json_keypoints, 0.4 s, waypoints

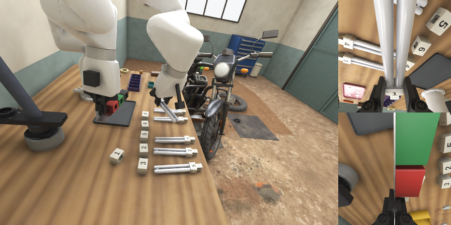R 187 7 153, -5 -17 -98, 96 -28 0, 1. L 392 112 139, -13 32 -94, -92 -40 -1, 31. Camera 317 -411 442, 17 81 -56, 98 -10 16
{"right": {"points": [193.0, 27.5, 270.7, 177.4, 10.1, 152.5, 197.3, 4.3, 152.6]}, "left": {"points": [408.4, 72.8, 251.4, 369.1, 101.5, 138.8, 415.6, 122.0, 139.2]}}

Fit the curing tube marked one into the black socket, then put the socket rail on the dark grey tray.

{"right": {"points": [209.2, 47.9, 276.4, 193.8, 31.3, 158.1, 213.1, 25.8, 158.1]}, "left": {"points": [373.9, 105.9, 269.5, 331.9, 114.5, 157.0, 340.2, 132.7, 157.1]}}
